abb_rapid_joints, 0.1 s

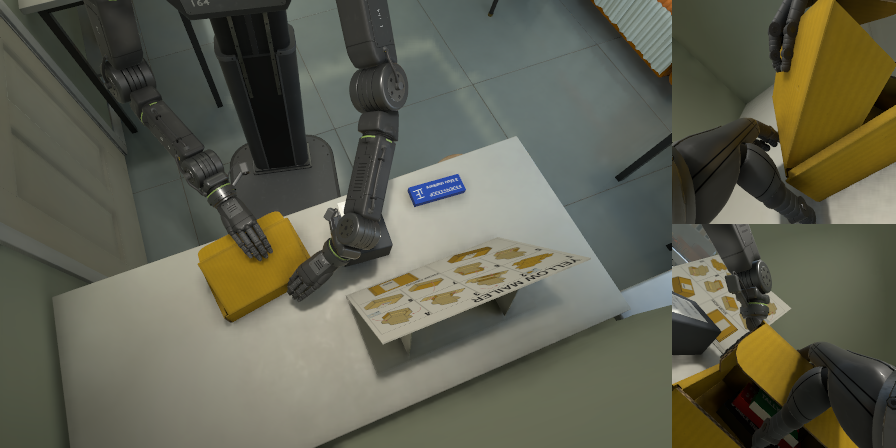R joints 0 17 -33 98 -1 -18 17, 496 -35 875, 49 27 -83, 73 39 56, 81, tips 13 -10 103, 17 84 105, 3 90 105, -11 90 102, -24 88 86. L joints 41 13 -48 45 84 -46 -64, 577 59 812, 0 -16 -99, -46 87 -14, 81, tips 12 10 103, 18 -84 105, 3 -90 105, -11 -90 102, -24 -88 86. Torso joints 841. Base. Camera 837 85 1740, -38 6 -92, 15 99 0
T_ROB_R: MoveAbsJ [0.4,16.9,-32.6,97.7,-1.2,-18.4,17.0], vmax, fine, tool0;
T_ROB_R: g_MoveTo 80.6;
T_ROB_R: Set_thumb [12.6,-9.5,103.5];
T_ROB_R: Set_index [17.4,84.5,105.3];
T_ROB_R: Set_middle [3.2,89.6,105.4];
T_ROB_R: Set_ring [-11.0,90.3,101.7];
T_ROB_R: Set_little [-23.6,88.0,85.7];
T_ROB_L: MoveAbsJ [40.8,13.4,-48.3,44.9,84.1,-46.1,-63.9], vmax, fine, tool0;
T_ROB_L: g_MoveTo 80.6;
T_ROB_L: Set_thumb [12.4,10.1,103.0];
T_ROB_L: Set_index [17.8,-84.1,105.5];
T_ROB_L: Set_middle [3.1,-89.6,105.0];
T_ROB_L: Set_ring [-11.0,-90.2,102.5];
T_ROB_L: Set_little [-23.9,-87.8,85.8];
Set_torso [840.7];
Set_base [0.0,0.0,0.0];

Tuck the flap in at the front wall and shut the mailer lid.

T_ROB_R: MoveAbsJ [1.1,16.7,-33.0,96.9,-0.9,-19.0,17.0], vmax, fine, tool0;
T_ROB_R: g_MoveTo 67.9;
T_ROB_R: Set_thumb [12.6,-0.5,105.5];
T_ROB_R: Set_index [16.7,76.0,107.2];
T_ROB_R: Set_ring [-11.0,91.0,102.1];
T_ROB_R: Set_little [-23.9,88.2,86.0];
T_ROB_L: MoveAbsJ [40.6,13.4,-48.4,45.2,84.3,-46.6,-64.7], vmax, fine, tool0;
T_ROB_L: Set_thumb [12.7,10.9,103.3];
T_ROB_L: Set_index [24.6,-79.4,106.4];
T_ROB_L: Set_middle [3.1,-89.3,105.6];
T_ROB_L: Set_little [-23.9,-88.0,85.9];
Set_base [-0.2,0.1,0.0];
